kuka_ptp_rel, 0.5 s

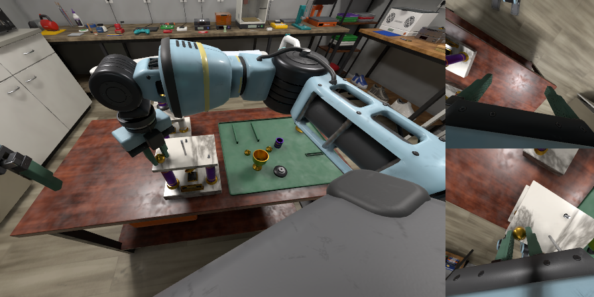R joints 127 10 -88 87 93 -92 -126, 508 14 188, 3 1 -100, 39 -92 0, 25. L joints 128 54 -79 110 -81 103 -122, 477 265 246, 0 0 -100, 0 100 0, 110. Torso joints 336. Base. Head -26 49. Camera 207 -34 513, 59 -28 -76, -44 -90 0

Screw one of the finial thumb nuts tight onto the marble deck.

R: PTP_REL {A1 0.71, A2 -0.81, A3 -1.53, A4 -0.56, A5 0.31, A6 -0.04, A7 44.72}
R: GRIP(19.2)
L: PTP_REL {A1 0.13, A2 -0.07, A3 0.06, A4 -0.06, A5 0.08, A6 0.12, A7 0.04}
SET_torso({t1 -1.0})
